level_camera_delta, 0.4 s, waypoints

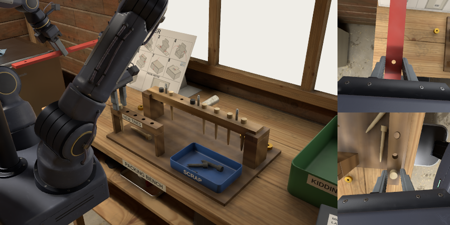R -189 517 1005, 0 100 0, -55 0 -83, 28. L -437 399 1249, 29 91 31, 72 0 -69, 36. Base. Camera 1492, -2 48 88, 100 4 0

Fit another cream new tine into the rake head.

R500500500501501500480 L500500500500501501488 B500500500
